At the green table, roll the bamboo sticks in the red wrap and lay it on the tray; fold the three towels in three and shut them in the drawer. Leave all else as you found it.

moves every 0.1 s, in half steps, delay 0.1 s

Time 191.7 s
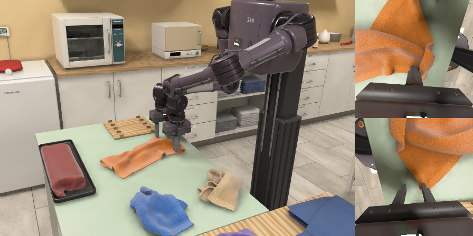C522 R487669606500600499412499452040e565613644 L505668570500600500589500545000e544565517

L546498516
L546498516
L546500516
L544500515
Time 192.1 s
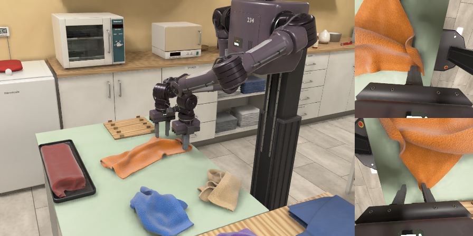C522 R487669606500600499412499452040e565613644 L514668573500600500589500545000e546567514

L544498515
L543488508e503496489
L539468491
L529462481
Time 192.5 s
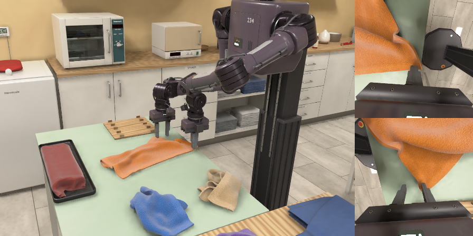C522 R487669606499600499412499452040e565613644 L524666575500600500589500545000e547568513

hold
L504494498
hold
hold
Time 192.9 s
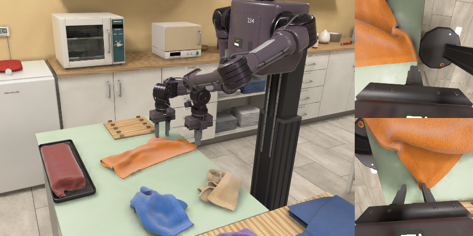C522 R487669606500600500412499452040e565613644 L526662573500600500589500545000e548566508

R496492496501488499500 L494500503500500500540
R491486492501476499500 L486500506
R486482489500472500500 L482500507
R487480490500474500500 L482498507
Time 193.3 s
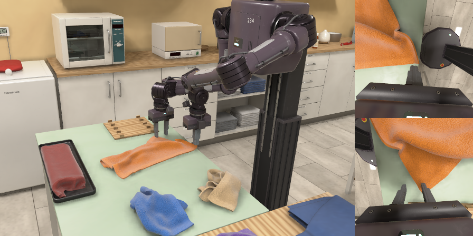C522 R486667605500600500418500442040e564613641 L524662574500600500589500545000e548566510

R489480492500474500500 L485498507
R491482492500474500500 L486498506
R494488494500484500500 L492500503
hold
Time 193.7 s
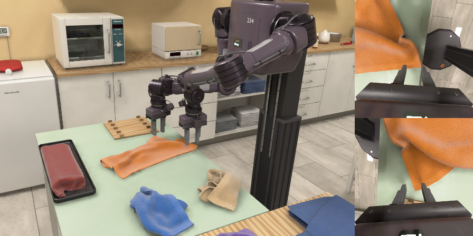C522 R483663603500600500431500428040e561613636 L520662576500600500589500545040e546565512

R501498499
hold
L503498500
hold
R503500500
Re493494513 Le499494504
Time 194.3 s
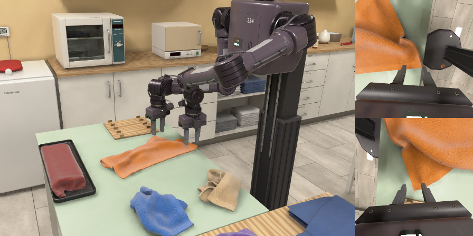C522 R482663603500600500431500428040e560613635 L520662576500600500589500545040e546566513

Re492486520 L503500500e500490506
R501500501e488480521 L501502501e502490507
Re485476524 L501502501e502488507
Re482472527 Le503484508
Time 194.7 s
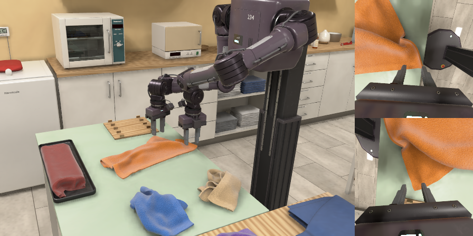C522 R483663603500600500431500428040e560610639 L520662576500600500589500545040e546564513

Re481466532 Le503482508
Re480462533 Le504480510
Re477460533 Le504478510
Re477460530 Le503478511
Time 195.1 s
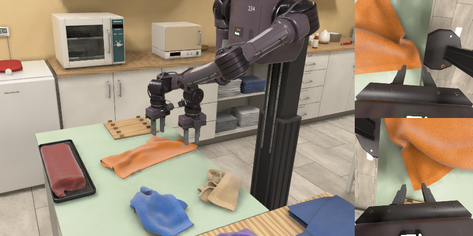C522 R483663603500600500431500428040e557603645 L520662576500600500589500545040e547560515

Re477460527 Le503478514
Re478460523 L503498500e503480514
Re479464519 Le503482511
R503496500e483470515 Le503484511
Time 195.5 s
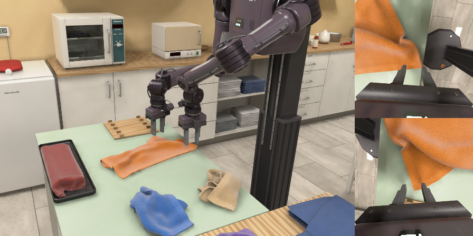C522 R483663603501600500431500427040e552593651 L520662576500600500589500545040e548555518

Re487474510 Le503488508
L503496500
Re492490503 Le502494504
hold
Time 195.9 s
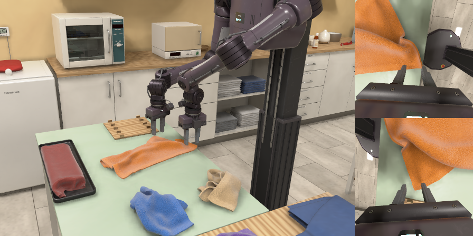C522 R483663603501600500431500428040e550588654 L520662576500600500589500545040e549552520

hold
hold
hold
R496504496499488504500 L507504507500496500505
R490510493496474504500 L514508514500492500500
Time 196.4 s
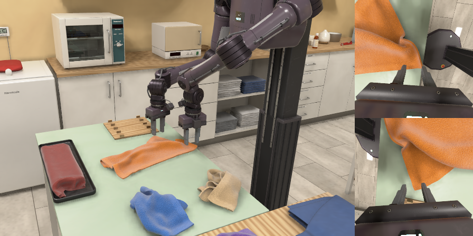C522 R482663603500600500431500427040e549587654 L520662576500600500589500545040e549552520

R487512493496470504500 L516510518500490500500
R487512493494472506500 L513510515500490500500
R494512497496482504500 L509514508500492500500
R499510499 L506518503
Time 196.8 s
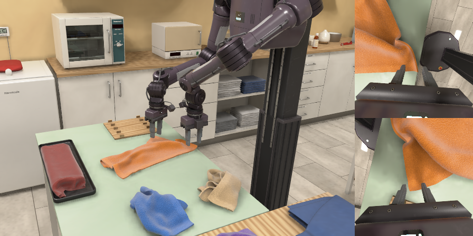C522 R480666602497600496447495415040e544586658 L522664579500600500586500551045e550555523

R503510497500500500500 L504518498
R503508500 L503516497
R503504500 L503510500
hold
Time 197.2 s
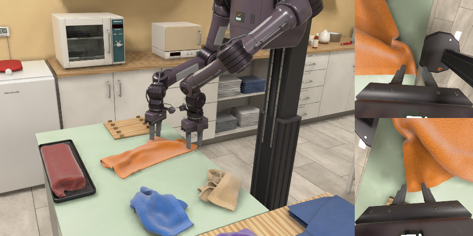C522 R479668602497600496450495414040e542585658 L523668579500600500585500552045e551557524

hold
R503502500500500500497 L503500500500500500497
L503500500500500500496
hold
hold
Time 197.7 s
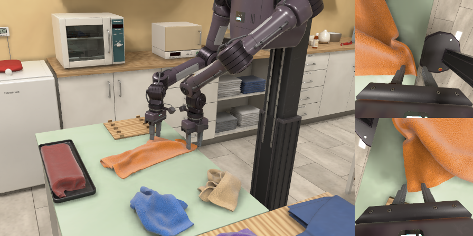C522 R479669602497600496450495414037e542585658 L523669580500600500585500552045e551557525

R503502500500500500497 L503500500500500500497
hold
R504502501500500500497 L503500500500502500497
hold
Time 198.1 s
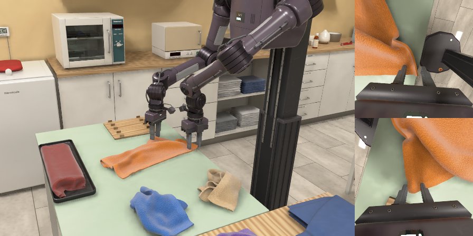C522 R479669602497600496450495414031e542585658 L523669580500600499585501552035e551557525

R504502501500500500497 L503500500503500500497
hold
R503502500500500500497 L504500498500500500497
hold
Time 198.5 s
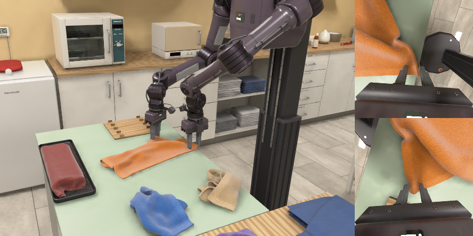C522 R479669602497600495450494414025e542585658 L523669580499600500585500552029e551557524

R504502501500500500497 L504500498500500500497
hold
R504502501501500499497 L503500497500500500497
hold
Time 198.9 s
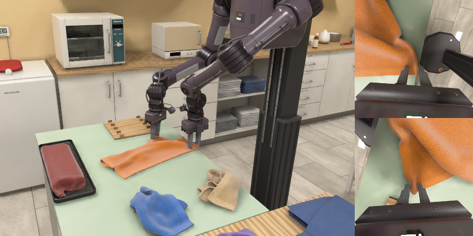C522 R479669602497600495450494414020e542585659 L523669580499600500585501552024e551557524

R506502500500500500497 L503500500500500500497
hold
R504502501500500500497 L503500500501500499497
hold
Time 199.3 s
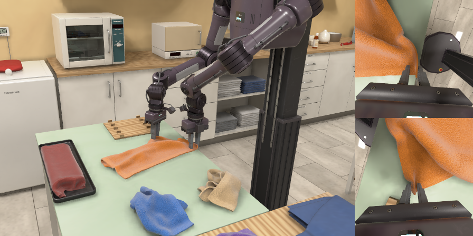C522 R479669602497600495450494414014e542585658 L523669580499600500585501552018e551557524

R504502501501500499497 L501500499500500500497
hold
R504502501501500501497 L503502500500500500497
hold
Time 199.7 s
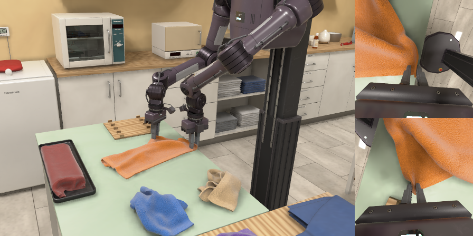C522 R479669602497600495450494414007e542586658 L523669580500600500585500552012e551557524

R504502501501500499497 L504500498500500500497
hold
L501502499500500500497
hold
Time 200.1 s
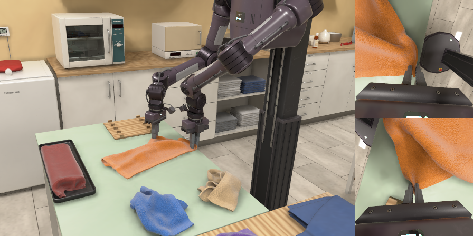C522 R479669602497600496450495414005e542585658 L523669580500600500585500552006e551557524

hold
R503502500500500500508
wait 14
R503500500504502498504 L503500497500500500497
R504498498506502497500 L503498497
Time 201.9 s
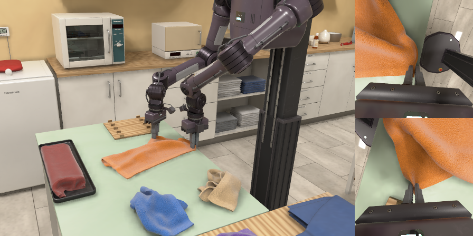C522 R479669602497600496450495414005e542585658 L523669580500600500585500552006e551557524

R504496498506500497500 L501496499
R504488498506502497500 L500490494500500500504
R507464493503512500500 L498466473499502501504
R508440486499522504500 L495442451497504506500e495460445
